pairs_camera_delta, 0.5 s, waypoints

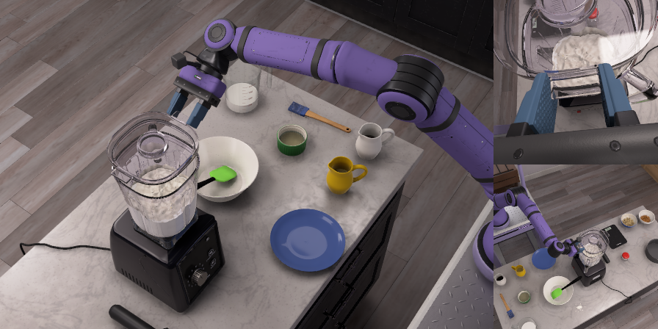R -136 -105 1507, -48 88 0, -82 -44 38, 43. Camera 1574, -1 -64 -77

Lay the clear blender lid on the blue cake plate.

position x=+183 y=-39 z=+37 rotation rx=-1.5 ry=+4.2 rz=+7.1 grip=-10
